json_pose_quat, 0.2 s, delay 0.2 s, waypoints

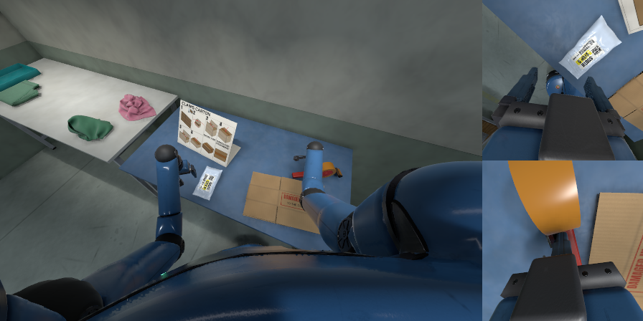R 496 -536 49, -5 -27 -96, -97 24 -1, 0. L 529 181 191, 12 0 -99, 0 -100 0, 94. Base. Head -12 56. Camera 101 -15 895, 55 -12 -83, -21 -98 0
{"right": {"position": [0.496, -0.536, 0.049], "rotation": [0.104, 0.610, -0.781, 0.088], "gripper": 0.000}, "left": {"position": [0.529, 0.181, 0.191], "rotation": [0.002, 0.998, 0.000, 0.062], "gripper": 0.094}, "base": [0.000, 0.000, 0.000], "head": [-0.209, 0.979]}

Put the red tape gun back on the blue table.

{"right": {"position": [0.495, -0.534, 0.051], "rotation": [0.104, 0.608, -0.783, 0.085]}, "left": {"rotation": [0.001, 0.998, 0.000, 0.061]}, "base": [0.001, 0.000, 0.000]}
